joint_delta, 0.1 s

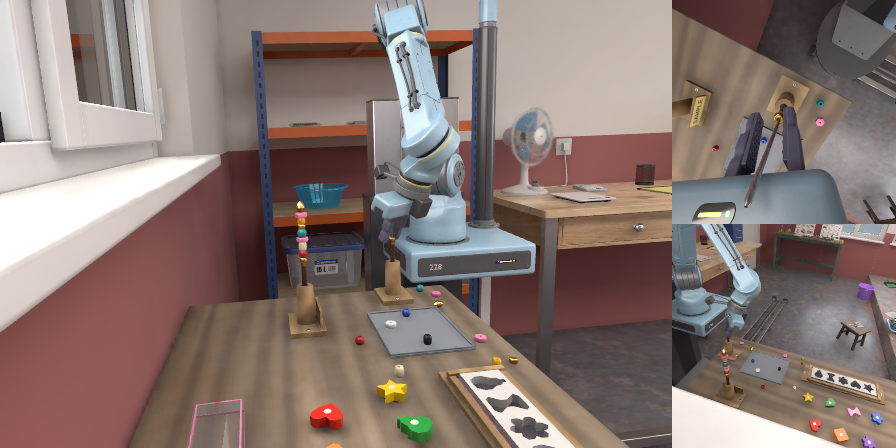R joints 44 28 29 122 -59 67 -42, 383 -201 130, -33 -26 -91, -61 79 0, 24. Torso joints 496. Camera 1278 -432 330, -97 13 -19, 14 99 -4

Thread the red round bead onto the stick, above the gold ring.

R497499502497502505498500
